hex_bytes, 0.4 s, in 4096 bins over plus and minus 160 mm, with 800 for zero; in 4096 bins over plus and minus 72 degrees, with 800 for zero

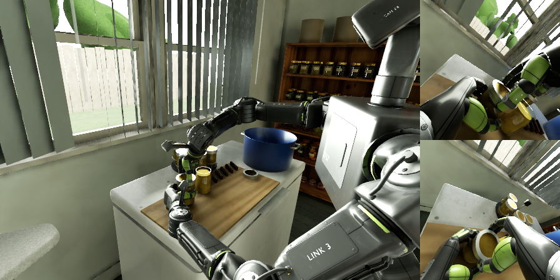R -72 416 730, 0 100 -1, -37 0 93, 66, tips 17 6 125, 24 87 125, 7 87 125, -10 43 56, -22 42 51. L -72 463 732, 44 21 87, 89 0 -45, 60, tips 15 -9 124, 21 -84 125, 4 -85 125, -12 -85 122, -28 -82 109. Base. Camera 527, 1 34 94, 100 -4 0

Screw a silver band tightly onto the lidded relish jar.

8007F0805802803C6E7738017CC80080B81A80080081A80D80080080080080080080080080080080080086B800800800800800800800800800800800800800800800800800800
